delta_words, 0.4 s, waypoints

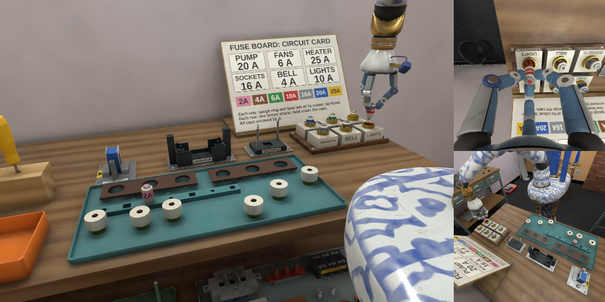R 402 257 827, -2 100 -1, -96 -1 28, 17, tips 0 -16 147, 15 9 147, -15 8 146. Base. Camera 371, -2 43 90, 100 4 0

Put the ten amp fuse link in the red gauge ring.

R right 1 down 36 near 2 tipaway 0 close 15t500506498i491494496m507496497 B500500500
